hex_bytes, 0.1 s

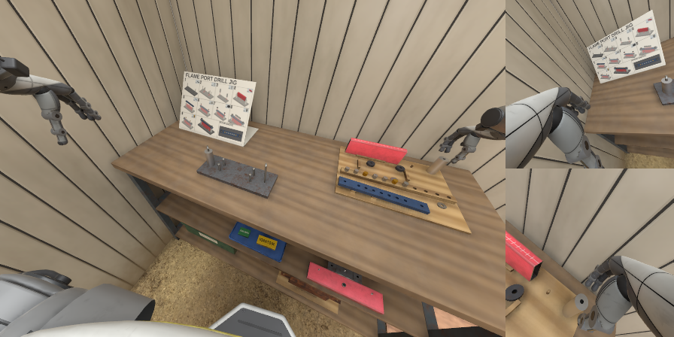R 753 408 502, 0 100 -1, 33 1 94, 51, tips 13 17 134, 26 84 136, 7 84 136, -11 43 71. L -459 231 400, 0 100 0, 12 0 -99, 104, tips 9 10 133, 25 -112 135, 6 -113 135, -11 -113 131. Base. Camera 515, 0 69 72, 100 0 0

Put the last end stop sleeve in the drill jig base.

80A8038008008008007FD800800800800800800800800800800800800800800800800800800000800800800800800800800800800800800800800800800
